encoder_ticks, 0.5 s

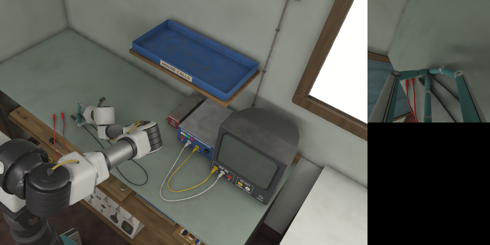R joints 74 6 -125 79 14 -3 -115, 529 308 11, 13 77 -63, -11 -62 -78, 9, tips 0 -11 198, 11 3 198, -11 3 198. Torso joints 394. Base. Camera -183 -690 1283, 58 34 -74, 57 -81 8
2889,2115,630,2946,2202,2019,740,9,0,-11,198,11,3,198,-11,3,198,394,0,0,2048

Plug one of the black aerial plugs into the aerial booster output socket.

2933,2126,622,2994,2207,2005,764,0,0,-5,197,1,1,196,-2,1,196,394,0,0,2048
